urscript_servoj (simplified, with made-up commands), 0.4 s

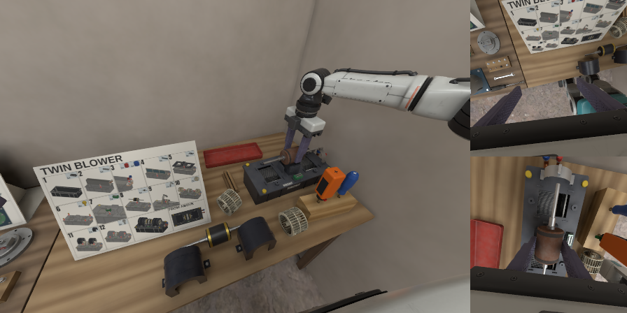R joints 104 49 -109 79 101 -84 110, 536 -346 169, 0 0 -100, -99 -12 0, 57. L joints 150 65 -113 112 -56 110 -132, 330 320 388, 0 0 -100, 0 -100 0, 128. Torso joints 405. Base. Camera 152 -21 561, 72 -19 -67, -25 -97 0
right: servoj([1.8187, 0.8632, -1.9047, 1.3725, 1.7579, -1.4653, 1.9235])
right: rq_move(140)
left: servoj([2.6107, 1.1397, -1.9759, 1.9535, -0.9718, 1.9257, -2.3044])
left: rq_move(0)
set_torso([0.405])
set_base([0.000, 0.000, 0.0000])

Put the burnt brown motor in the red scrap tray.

right: servoj([1.8876, 0.8566, -1.9094, 1.3616, 1.7918, -1.5210, 1.9159])
right: rq_move(161)
left: servoj([2.6124, 1.1418, -1.9753, 1.9550, -0.9713, 1.9270, -2.3040])
